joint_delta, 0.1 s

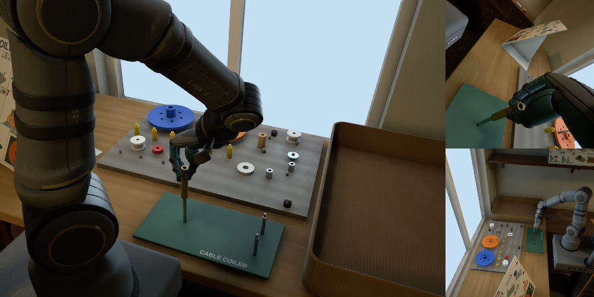R joints 43 -1 11 134 44 64 -127, 328 -35 147, 2 4 -100, 34 94 4, 5, tips 14 30 104, 21 47 106, 6 49 105. Torso joints 574. Base. Camera -213 -290 613, 78 26 -56, 34 -94 4

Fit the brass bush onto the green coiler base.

R496576499520524424433495t501508497i499496498m500497498 B500500500
